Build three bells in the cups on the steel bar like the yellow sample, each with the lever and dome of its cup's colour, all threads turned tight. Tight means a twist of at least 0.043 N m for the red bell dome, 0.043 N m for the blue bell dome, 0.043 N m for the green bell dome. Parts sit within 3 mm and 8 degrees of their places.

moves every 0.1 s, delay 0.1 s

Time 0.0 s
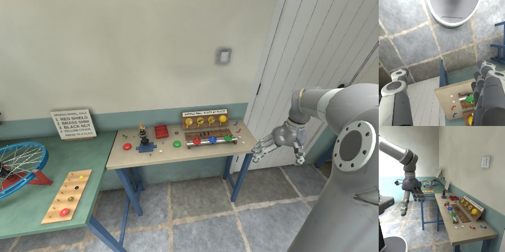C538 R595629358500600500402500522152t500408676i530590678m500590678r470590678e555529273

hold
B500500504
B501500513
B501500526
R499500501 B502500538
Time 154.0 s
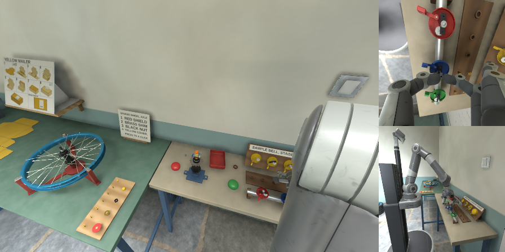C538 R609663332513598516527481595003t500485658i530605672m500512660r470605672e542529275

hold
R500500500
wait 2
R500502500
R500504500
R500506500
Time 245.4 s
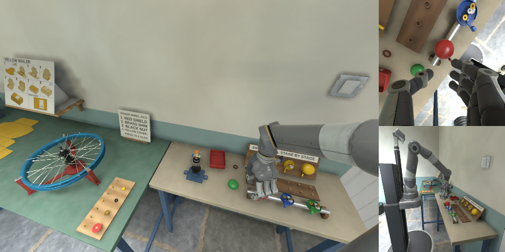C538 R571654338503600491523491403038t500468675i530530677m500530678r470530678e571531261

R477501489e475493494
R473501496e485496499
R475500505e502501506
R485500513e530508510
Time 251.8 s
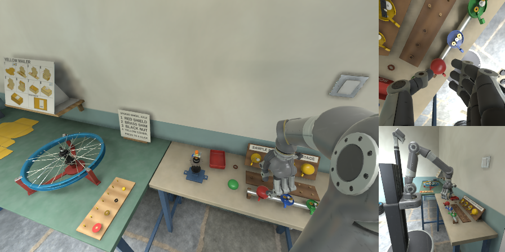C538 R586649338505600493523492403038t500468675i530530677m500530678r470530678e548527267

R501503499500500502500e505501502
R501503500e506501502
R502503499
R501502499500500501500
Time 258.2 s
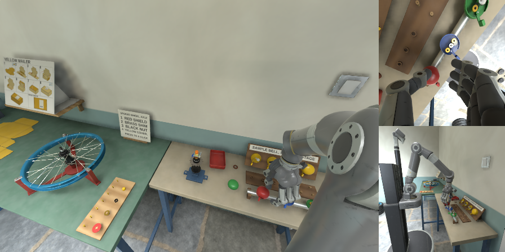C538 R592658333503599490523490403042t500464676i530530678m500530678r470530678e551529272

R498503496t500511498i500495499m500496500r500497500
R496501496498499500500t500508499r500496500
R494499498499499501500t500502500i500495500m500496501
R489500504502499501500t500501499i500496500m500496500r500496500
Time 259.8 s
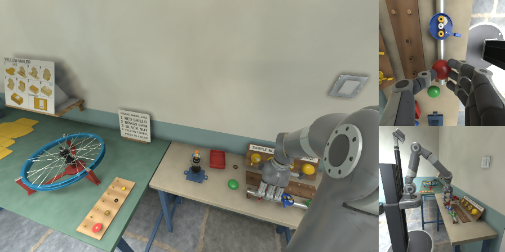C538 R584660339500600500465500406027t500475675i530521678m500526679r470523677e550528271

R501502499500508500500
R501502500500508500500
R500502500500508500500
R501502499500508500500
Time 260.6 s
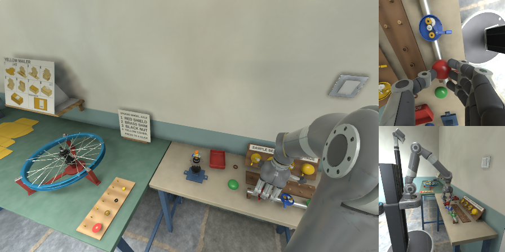C538 R584660339500600500444500417027t500475675i530521678m500526679r470523677e549528271

R500502500500508500500e484502510
R500502500499508500500e484502510
R500502499499507500500e485503510
R500502499500507500500e485503509
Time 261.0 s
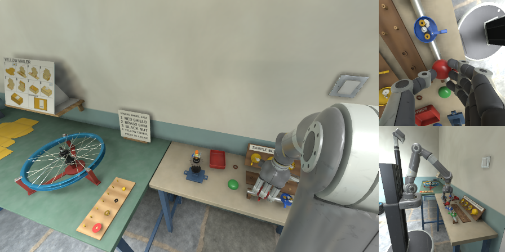C538 R584660339500600500434500425027t500475675i530521678m500526678r470523677e542529275

R500502499500507500500e485503509
R501502499500506500500
Re493502505
hold
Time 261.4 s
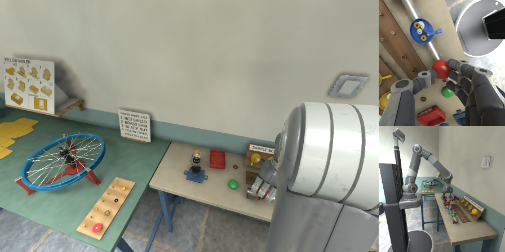C538 R584660339500600500428500430027t500475675i530521678m500526678r470523677e538530277

hold
R500501499m500496499
R500500499t500501500m500498500
Rt500499500i500501500m500501500r500501500e495502503
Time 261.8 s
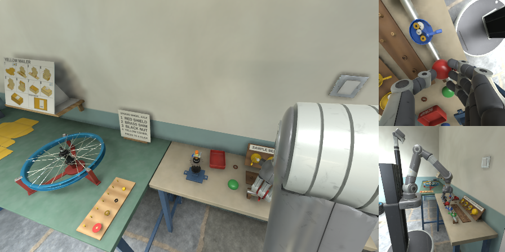C538 R584661339500600500428500431027t500475675i530521678m500526678r470523677e537530277

R500498499t500498500i500502500m500503500r500502500
R500492500t500496500i500504500m500504500r500504500e494500498
R499487501500498500500t500496500i500505500m500505500r500505500e492500496
R493487506500491500500t500488500i500513500m500510499r500511500e489501499
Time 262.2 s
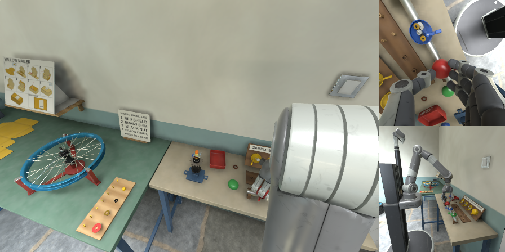C538 R584659339500600500428500431031t500473675i530523678m500528679r470525677e535530277

R486491512499483500500t500486500i500515500m500511499r500513500e485503503
R478494518499473500500i500512500r500511500e487503505
R472495524500466500500t500493500e493502504
R469496526500462500500i500503500
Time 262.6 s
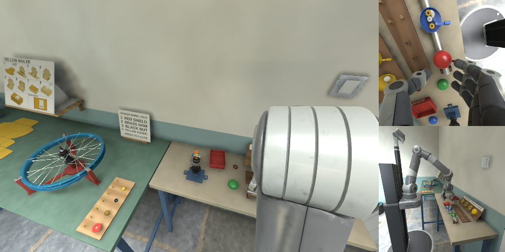C538 R578654344500600500448500415054t500461675i530538678m500539678r470538678e530531277

R468497527500461500500
R467498527500461500500
R467499527500461501500
R467500528501461501500
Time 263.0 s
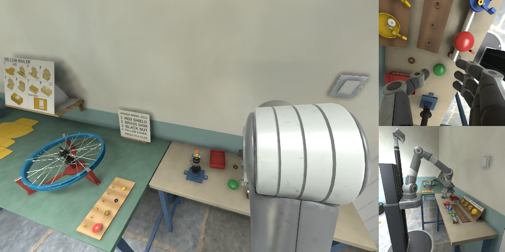C538 R562653357501600499511499401059t500458675i530540678m500540678r470540678e527533281

R467501528501462501500
R466501528500462500500
R466501529500462500500
R466502529501462501500
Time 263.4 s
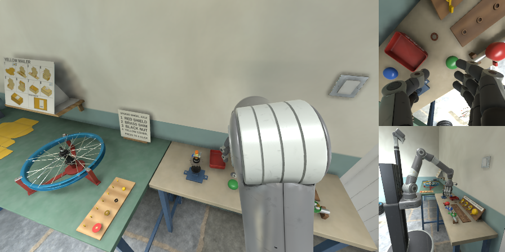C538 R549653368501600499559499419059t500458675i530540678m500540678r470540678e525535286

R467503529501463501500
R466504529501464501500
R464505530500464501500
R464506530500464500500
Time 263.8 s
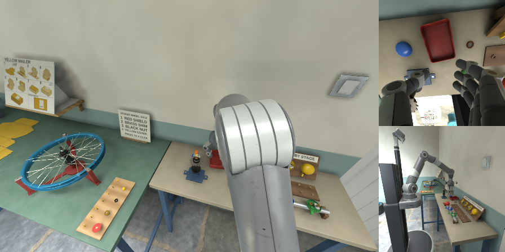C538 R532655383501600499596499471059t500458675i530540678m500540678r470540678e521542297

R464507530501466500500
R466509529501470501500
R468512528501474501500
R474515524501483501500
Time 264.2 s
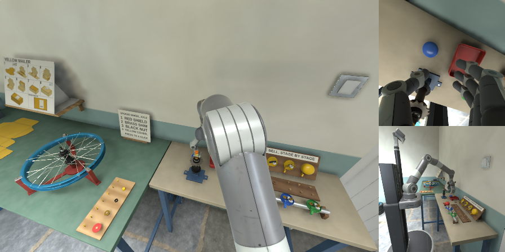C538 R517658396501600499598499520059t500458675i530540678m500540678r470540678e518550307

R480517517500492501500
R489516509501497500500
R496513503501499500500
R500507500
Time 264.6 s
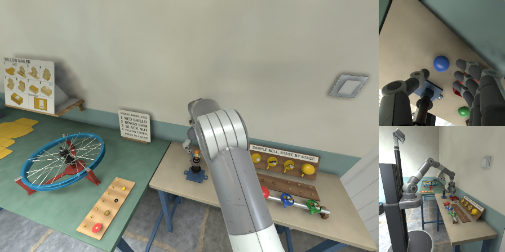C538 R509665402501600500595499533059t500458675i530540678m500540678r470540678e515556313

R501503500
hold
hold
hold
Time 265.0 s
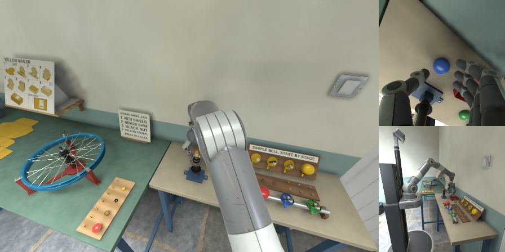C538 R509667402500600500595500533059t500458675i530540678m500540678r470540678e515556313

hold
hold
R500504500500496500500
R500510501500492500500
R501514501500490500500
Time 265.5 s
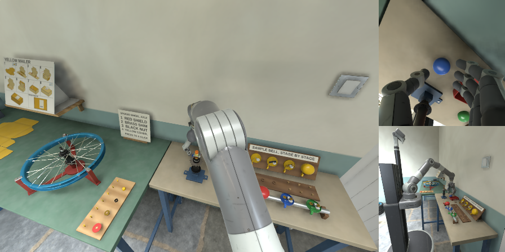C538 R509668402500600500593500536059t500458675i530540678m500540678r470540678e515556313

R501515501500490500500
R500515500500493500500
R500514500
R500509500500499501500
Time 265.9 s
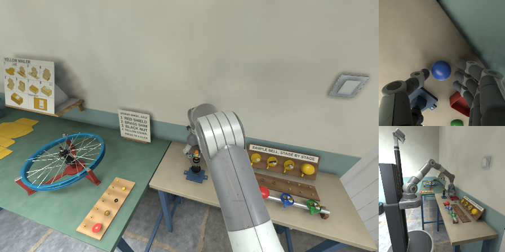C538 R509675403501600500588500548059t500458675i530540678m500540678r470540678e516559316

R500505500
hold
hold
hold
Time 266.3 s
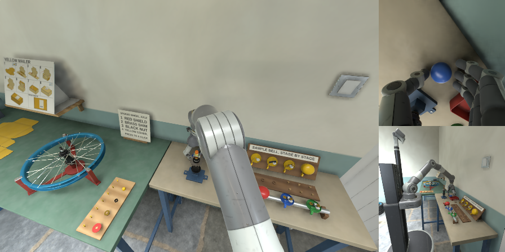C538 R509677403500600500588500548059t500458675i530540678m500540678r470540678e516559317

Rt500504500i500492500m500492500r500492500
Ri500490500m500490500r500490500
Rt500504500i500495500m500496500r500496500
Rt500504500i500496500m500496500r500496500
Rt500501500i500501500m500499500r500501500
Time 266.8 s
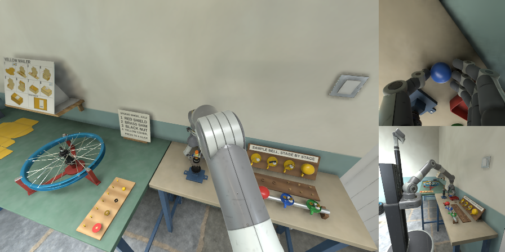C538 R509676403500600500588500548049t500462676i530532678m500534678r470532678e516559317

Rt500504500i500499500m500497500r500499500
Rt500507499i500498499m500496499r500498500
hold
Rt500507499i500496500m500493499r500497500
Ri500497500r500497500
Ri500497500m500492499
Rt500506499m500491499r500498500
Rt500507499i500498500
Rr500499500
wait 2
R500499500i500499500m500490498r500499500
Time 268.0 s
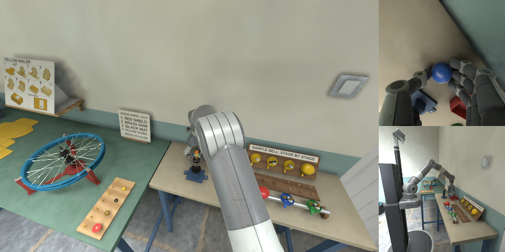C538 R509676403500600500588500548047t500464676i530527677m500535679r470527677e516559317

R500495500
R501488500
R504478498
R510467494
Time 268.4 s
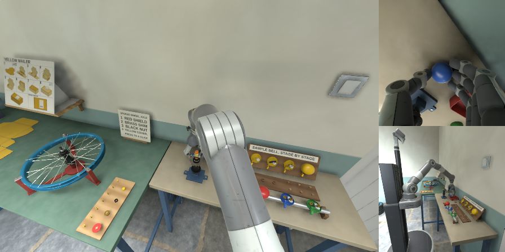C538 R510673403500600500588500548047t500464676i530526677m500535679r470526677e517557315

R520462488
R532462481
R541466476500497499500
R546472473500492499500
